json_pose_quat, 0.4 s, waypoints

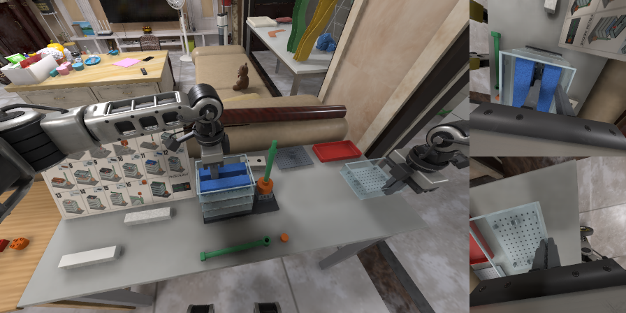R 384 -467 864, 0 0 -100, -99 -16 0, 3. L 427 49 922, 0 0 -100, 99 16 0, 28. Base. Camera 119 -2 1313, 68 -2 -74, -3 -100 0
{"right": {"position": [0.384, -0.467, 0.864], "rotation": [0.001, -0.760, 0.649, 0.000], "gripper": 0.003}, "left": {"position": [0.427, 0.049, 0.922], "rotation": [0.001, -0.647, -0.763, -0.001], "gripper": 0.028}, "base": [0.000, 0.000, 0.000]}

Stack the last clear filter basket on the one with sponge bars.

{"right": {"position": [0.384, -0.467, 0.868], "rotation": [0.000, -0.762, 0.647, 0.001], "gripper": 0.000}, "left": {"rotation": [-0.002, -0.649, -0.761, -0.003], "gripper": 0.042}}
